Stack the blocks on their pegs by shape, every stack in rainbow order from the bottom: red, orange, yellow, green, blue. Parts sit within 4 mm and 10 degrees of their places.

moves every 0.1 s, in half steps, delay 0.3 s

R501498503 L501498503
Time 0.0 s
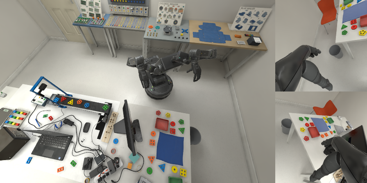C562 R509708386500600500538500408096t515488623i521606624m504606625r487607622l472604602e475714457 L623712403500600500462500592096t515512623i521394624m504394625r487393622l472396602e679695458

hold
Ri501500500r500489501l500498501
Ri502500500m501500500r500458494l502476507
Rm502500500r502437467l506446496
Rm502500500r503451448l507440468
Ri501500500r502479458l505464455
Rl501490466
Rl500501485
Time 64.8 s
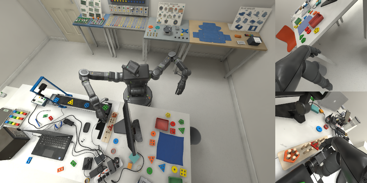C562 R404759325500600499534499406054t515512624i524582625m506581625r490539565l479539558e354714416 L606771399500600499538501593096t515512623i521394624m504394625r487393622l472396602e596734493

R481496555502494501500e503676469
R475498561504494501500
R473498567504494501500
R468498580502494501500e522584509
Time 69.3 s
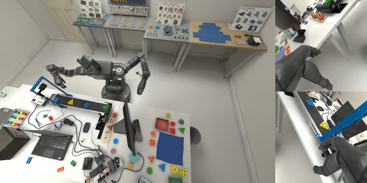C562 R269756413500600500538500407054t515513624i524582625m506581625r490540566l478539559e247776469 L493771405500600499548501588096t515512623i521394624m504394625r487393622l472396602e489734501

B500466522
B500481512
hold
hold
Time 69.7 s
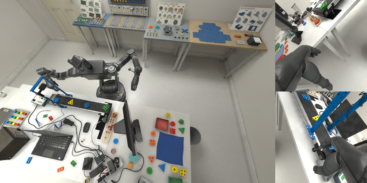C562 R252757404500600500546500411054t515513624i524582625m506581625r490540566l478539559e228775458 L476770417501600499540500592096t515512623i521394624m504394625r487393622l472396602e467734512

hold
hold
hold
hold
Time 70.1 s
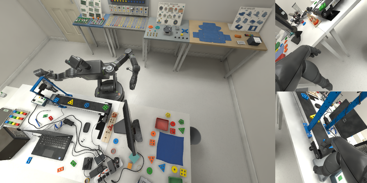C562 R251756403499600500548500412054t515513624i524582625m506581625r490540566l478539559e226775457 L475771418500600499538501592096t515512623i521394624m504394625r487393622l472396602e465734512

hold
hold
R497498473500498500500t500494500i499505500m500506500e492478510
R493496444500496500500e482452514
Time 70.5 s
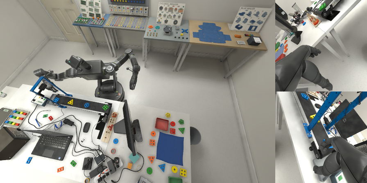C562 R251757403500600500547500412054t515513624i524582625m506581625r490540566l478539559e226775458 L474771418500600499539501592096t515512623i521394624m504394625r487393622l472396602e465734512

R491498415502492501500e474436501
R490502398500490500500m500501500e474434477
R487508388500488500500e477436465
R488512386498486499500
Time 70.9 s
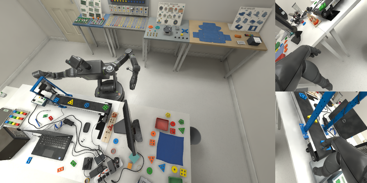C562 R250756393500600500550500414064t515507624i523586625m506587625r490540566l478539559e223767459 L474771418500600499539501592096t515512623i521394624m504394625r487393622l472396602e465734512

R488516386497486501500
R487522388497486501500
R488524391497484501500
R488528391498484499500
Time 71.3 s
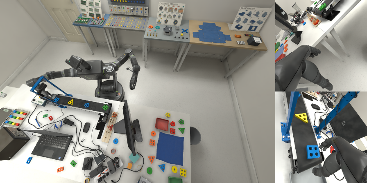C562 R247759369500600501559501419065t515507624i523586625m506587625r490540566l478539559e218752449 L474771418500600499539500592096t515512623i521394624m504394625r487393622l472396602e465734512

R487532392498486499500
R489534395497488501500
R490536402497490501500e523446417
R491536415497492501500
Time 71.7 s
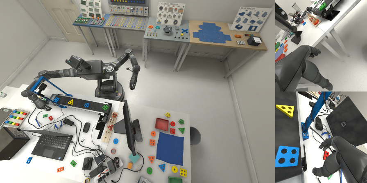C562 R244765346500600502568501426065t515507624i523586625m506587625r490540566l478539559e218734435 L474771418500600499539500592096t515512623i521394624m504394625r487393622l472396602e465734512

R493530433496494499500
R494518453496496500500
R498508478497498501500
R500502494
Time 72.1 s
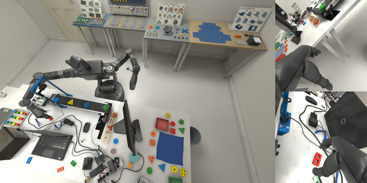C562 R242773327500600501572500431065t515507624i523586625m506587625r490540566l478539559e224725418 L474771418500600500539500592096t515512623i521394624m504394625r487393622l472396602e465734512

R500498500
hold
R502500501
R501512503
R499526502500498500500
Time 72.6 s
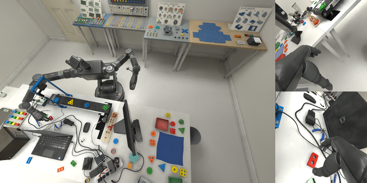C562 R242774324500600500573500432065t515507624i523586625m506587625r490540566l478539559e225725415 L474771418500600499539500592096t515512623i521394624m504394625r487393622l472396602e465734512

R499536502
R499536502500498500500
R499530502
R499520502
